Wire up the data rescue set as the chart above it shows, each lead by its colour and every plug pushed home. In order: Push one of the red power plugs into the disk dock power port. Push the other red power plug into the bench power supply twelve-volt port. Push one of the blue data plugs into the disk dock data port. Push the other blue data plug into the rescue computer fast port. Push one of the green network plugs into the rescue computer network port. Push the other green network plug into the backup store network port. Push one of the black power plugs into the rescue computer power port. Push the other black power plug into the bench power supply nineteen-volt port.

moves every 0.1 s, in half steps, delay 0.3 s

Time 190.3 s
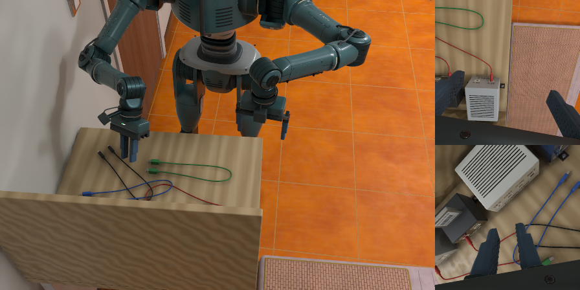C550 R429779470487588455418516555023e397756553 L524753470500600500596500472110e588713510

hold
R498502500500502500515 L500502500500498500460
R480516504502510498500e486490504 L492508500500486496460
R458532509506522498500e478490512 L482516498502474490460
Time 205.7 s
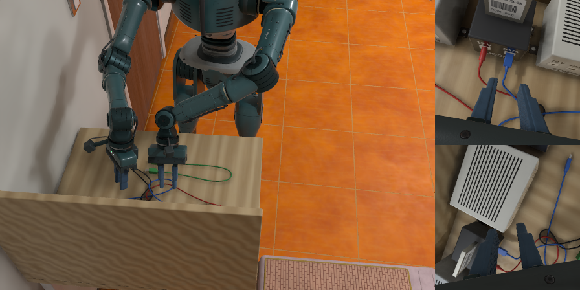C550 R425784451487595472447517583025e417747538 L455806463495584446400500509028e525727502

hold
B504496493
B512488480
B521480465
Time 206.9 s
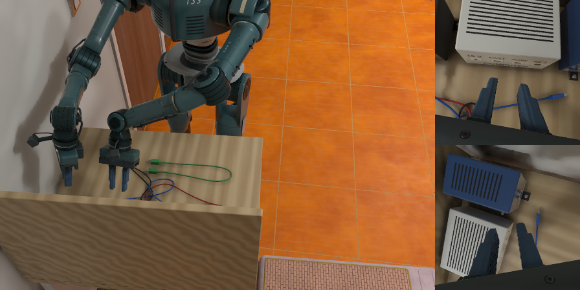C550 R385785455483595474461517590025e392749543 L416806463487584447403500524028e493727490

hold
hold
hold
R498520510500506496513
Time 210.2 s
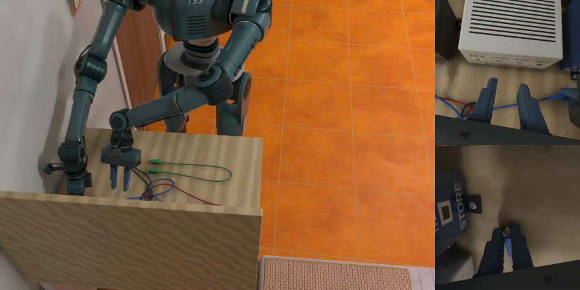C550 R382833465494597478487521597009e393762550 L418806463487584447403500524028e493727490

R500472500 L516498506504504504508
R506444498 L532496515506508510500
R528428494498494498500 L546494523510512514500
R554428489494490496500 L557494531514514516500
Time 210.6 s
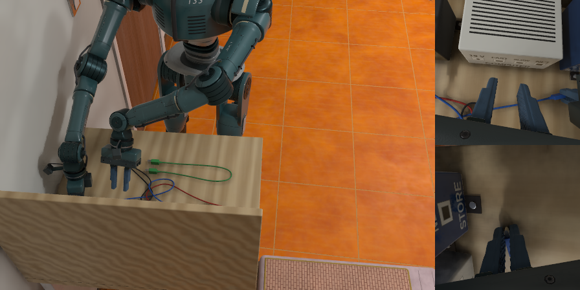C550 R382832465494597478487521597008e393762550 L418806463486584448403499525028e493727490

R580452485492488494500 L563492531516516518500
R600476484492484494500 L565490533516516520500
R610486482490482494500 L565490535516518520500e608490494
R612486482488482492500e536518497 L567492535518518518500e608488502
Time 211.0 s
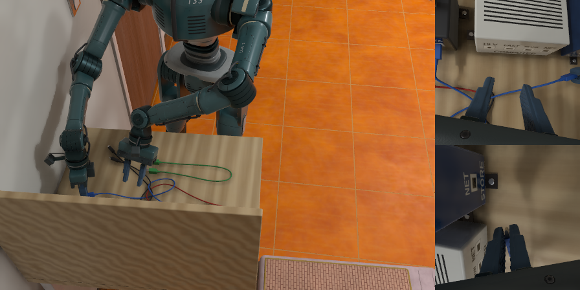C550 R390817464497597475482525595008e388762553 L429804468472586456406487533036e509725485

R610488490486482490500e532528503 L567492535518518516500e606490510
R608492502484480486500 L567492537518520516500e600488516
R606492520480480482500 L567488537520520516500e600486524
R601498540474480478500 L567490537520520516500e592486528
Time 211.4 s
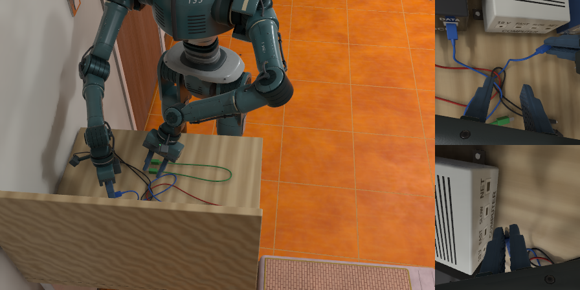C550 R414814461506594468472533590008e394765552 L443802476455585472415469542036e533722483

R591500558470478473500 L567492537520520514500e585488532
R583502569471478469500 L563494537520520514500e579500535
R579500571471478469500 L543508535518520514500e553514529
R575500569472478474500 L519526530514516510500
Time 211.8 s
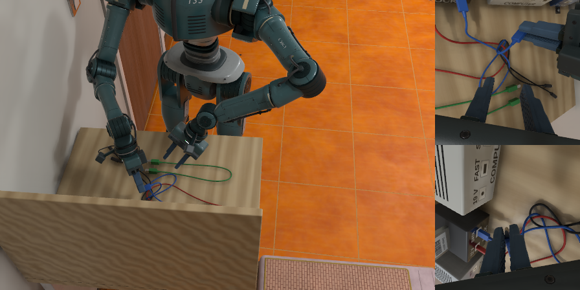C550 R437813467525585455465552578008e397774559 L458800484442581491427453549036e555720488

R557500555478482478500 L500530520510510506500
R539502539486488484500 L488524510
R522500520492494492500 L490514504
hold
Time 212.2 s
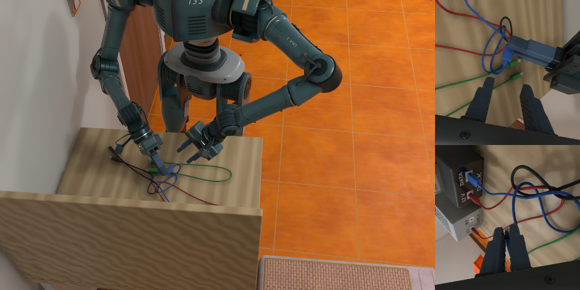C550 R453813482549567445467573559008e395786578 L466803490435575507437441551036e567722494

L500500500
hold
L498504500500500500495
L488520498498502502500
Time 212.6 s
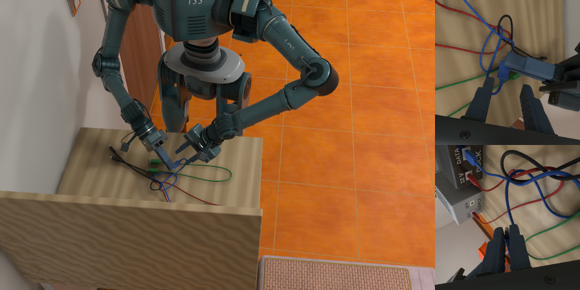C550 R457813486555561443469578554008e395789585 L465805491434575509438440551036e565724493

L480538496
L478538496500502500500
L480526500e480526494
L488514502e494522500
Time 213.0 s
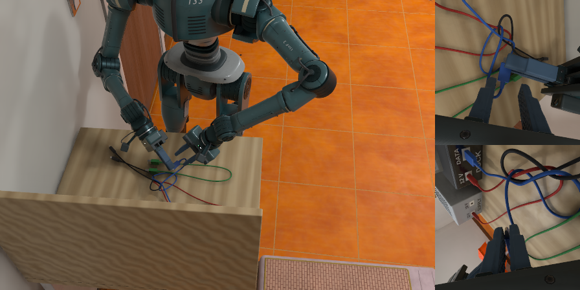C550 R457813486555561443469578554008e395789584 L463808491434574509439440552031e563725492

hold
hold
L500500500500500500469
hold
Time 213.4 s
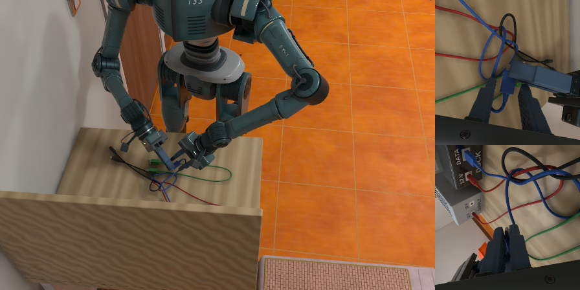C550 R457813486555561443469578554008e395789584 L459813491434574510440439552031e559730491

hold
L500498500
hold
hold
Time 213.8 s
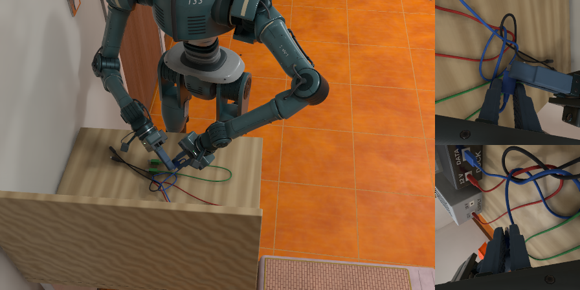C550 R457813486555562443469578554008e395789584 L459813491434574510440440552017e559730491

R500502500500498500517
hold
hold
hold
R498496502
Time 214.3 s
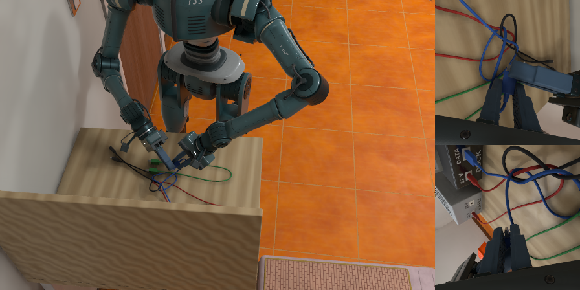C550 R457813486555562444468578554014e395788584 L459813491434574510440440552016e559730491

R488486512
R480474528502500500500
R483466546510502506500
R493466558518504514500 L498502498498498500500
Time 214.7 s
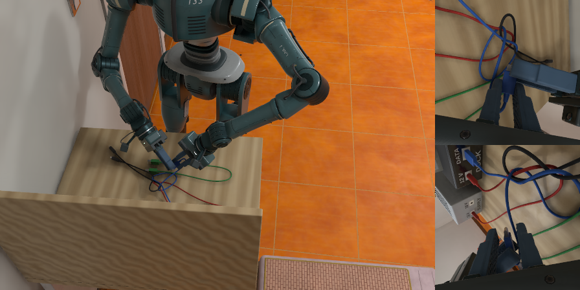C550 R457813486555562444468578554025e394788584 L459813491434574510440439552016e559730491

R511480556524506520500 L486504490494492496500e488506496
R525496546526504522500 L472506484490486492500e478518494
R529500547528504522500 L464508475486482490500e474532496
R513500564530506525500 L449512463478474484500
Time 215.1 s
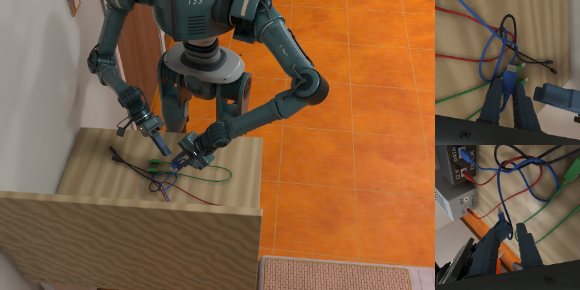C550 R454806497549570449464570561025e390788588 L459813490434575508439440552016e558730491

R493500584533504529500 L429514449472462476500
R474502590532502527500e476486486 L415514440469456471500e376548484
R463504579526502520500e448474489 L413512440469454469500e346524485
R465504563518502514500e446470493 L413512442471456467500e332512501
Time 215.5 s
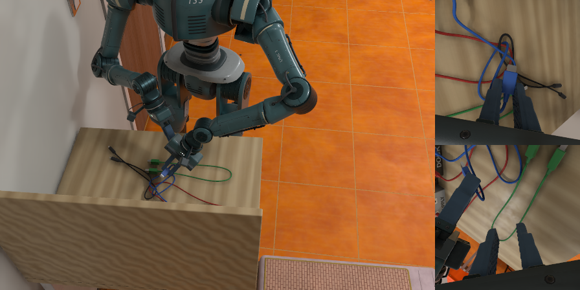C550 R458806509533587464456548576025e395787583 L449816484443581488425454547016e551737489

R473502544512500508500e458474495 L419514447475460466500e330512521
R486500524508500504500e476484496 L431520449481466468500
L443526447486472474500
L467530453492484484500
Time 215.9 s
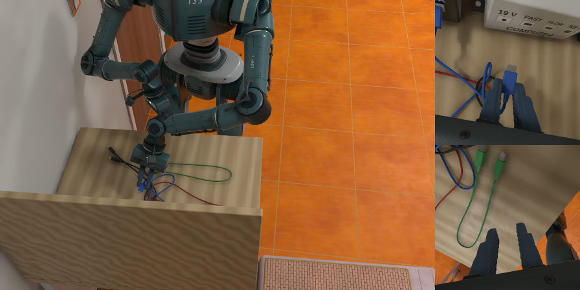C550 R450806526519596478452528583025e385782581 L428819470476585454404486523016e512745488

L487530466496494494500
L498520478
hold
hold
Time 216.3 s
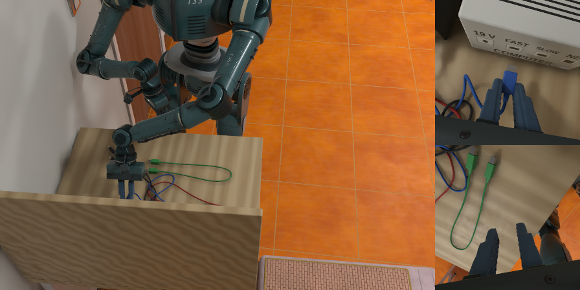C550 R450806527518596480452527583025e384781580 L420825461495584446400500509016e492749497

hold
L498500488500500498500
L496500478
L496502480
L498502484
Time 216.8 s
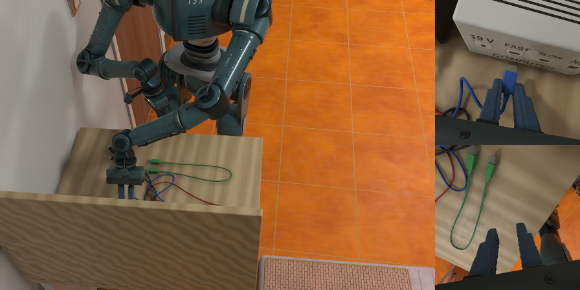C550 R450806527519596480452527583025e384781580 L420826459494584446400500510016e491749498

L498500486
L498498488
L500500488
hold
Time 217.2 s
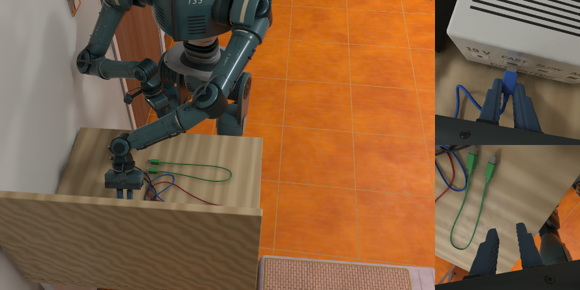C550 R450806527519596480452527583025e384781580 L419827456495584446400500510016e490750498

hold
hold
L498500488
L498500484
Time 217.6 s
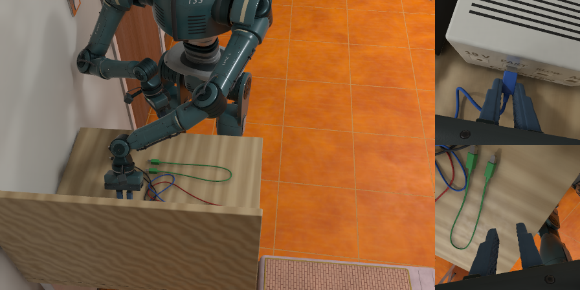C550 R450806527519596480452527583025e384781580 L419826455495584446400500509016e489749499

L498498480
L496498478
hold
hold
L498498494
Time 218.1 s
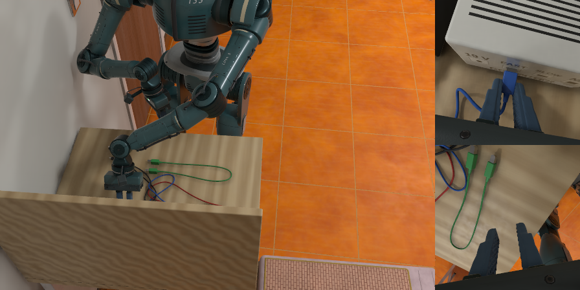C550 R450806527519596480452527583025e384781580 L419826454495584447400501509016e489749499

L500498500
L500498502
hold
hold
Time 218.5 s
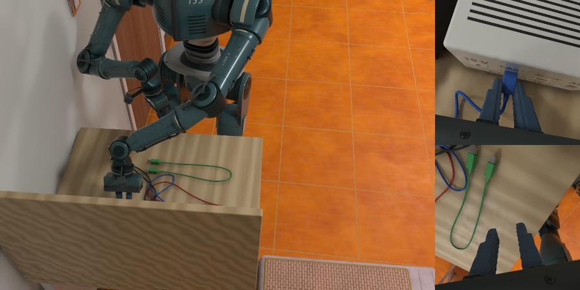C550 R450806527519596480452527583025e384781580 L419826453495584446400501509016e489749499

L500498502500500500512
hold
hold
hold
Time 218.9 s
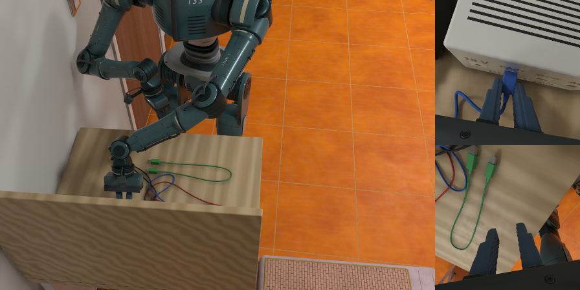C550 R450806527519596480452526583025e384781580 L419826453495584446400500510019e489749499

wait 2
L500484510
L502466522
L503448532
L503438538
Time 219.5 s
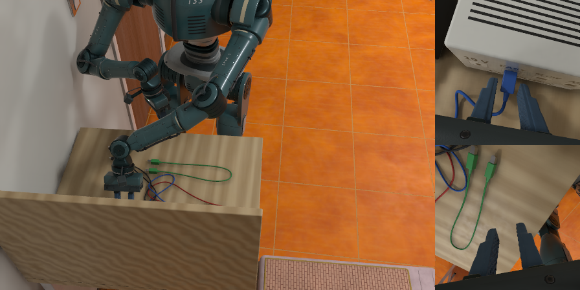C550 R450806527519596480452527583025e384781580 L419826454495584446400500510028e490749498

L503436540
L503442538
L504456528
L502468520
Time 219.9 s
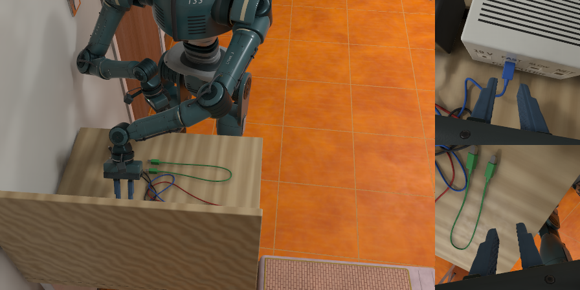C550 R450806527519596480452527583025e384781580 L420816460495584446400500510028e494744494

L502484510
hold
hold
hold
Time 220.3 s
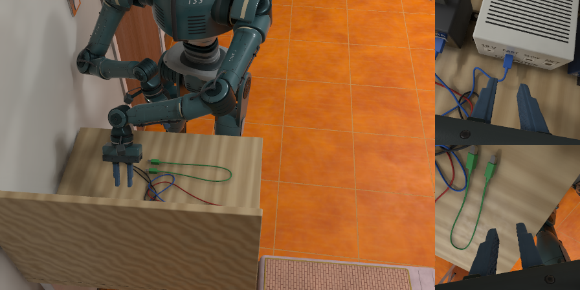C550 R450806527519596480452527583025e384781580 L420805467495584446400500510028e496739491

B499501499
B491505491
B478511476
B466518463
B460522457
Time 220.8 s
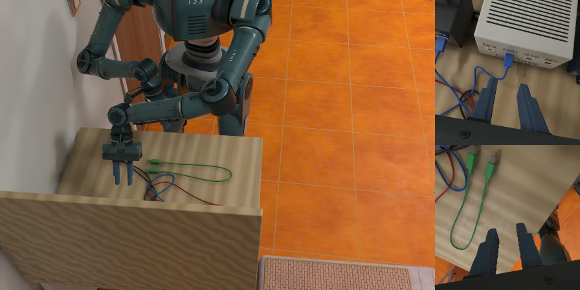C550 R450807528519596480453526584025e385781582 L420806468495584446401501511028e496739492

R502500502 B463520460
B474514471
B489506487
hold
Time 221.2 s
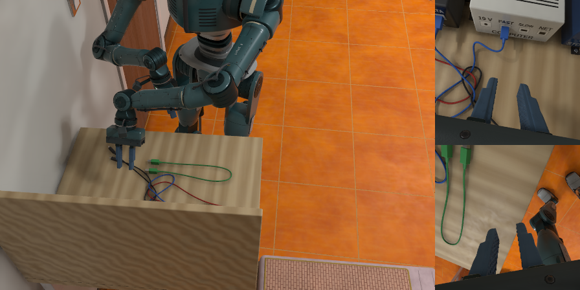C550 R457806543516596478463527589025e398781604 L421805487488584447403500522028e498739501

hold
hold
hold
hold
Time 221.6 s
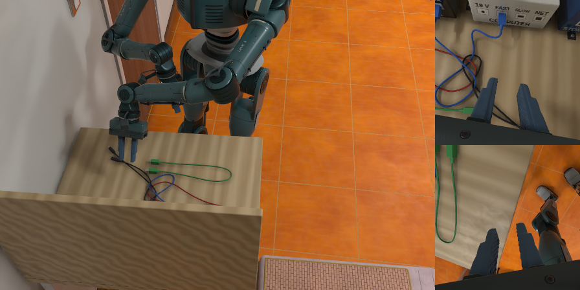C550 R458807544515596478465526590025e401781608 L420806489487584447403501525028e499739503

hold
R488502480504506500513e490488484 L518500498506512506508
R477506460508510500500e485476466 L540496497510524514500
R467508441510516500500e493476458 L560494493516534520500
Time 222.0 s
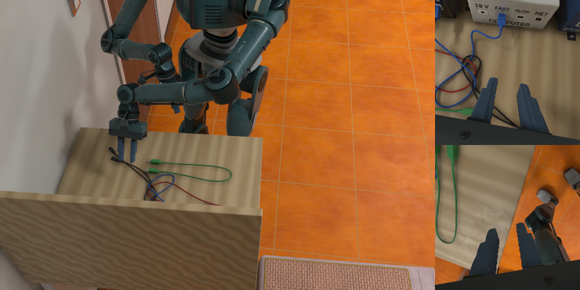C550 R458807545515596478465527590025e401781607 L420805490487584447403500525028e499739502

R461510429512520500500 L570494497522542522500
R457510423512520498500 L576492499526546522500
R455510423512520498500 L578492501528546520500
R455510423512522498500 L576492501528544518500
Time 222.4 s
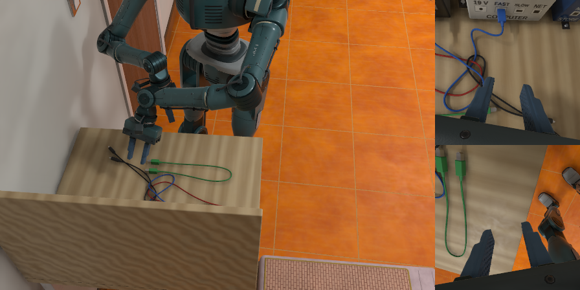C550 R452808535513598482473521594038e399777602 L430804489468586459411487543036e514738495

R459510427512520498500 L572492503528544516500
R461510431512520498500 L570490503528542512500
R463510435510518498500 L566490501526540510500
R465516437508518498500 L566490501526540508500e560516519
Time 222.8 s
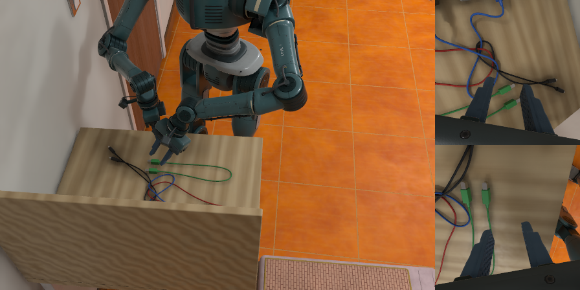C550 R443810518513599490489511599038e402773591 L447803489447584491432465565036e545735491

R471530439508516498500 L570490501528540508500e548530521
R479540450508514498500 L570490501526540506500e534522517
R490542474 L554492501520532506500e516510508
R498534490500502500500 L534494503514522504500
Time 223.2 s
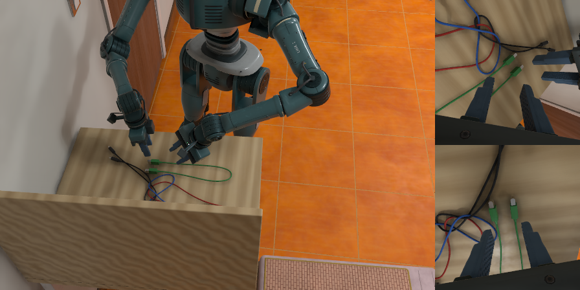C550 R435814504514599497503503600038e407767580 L461800489443579523456447573036e562734494

R500518498
L504500500
L500500500
hold
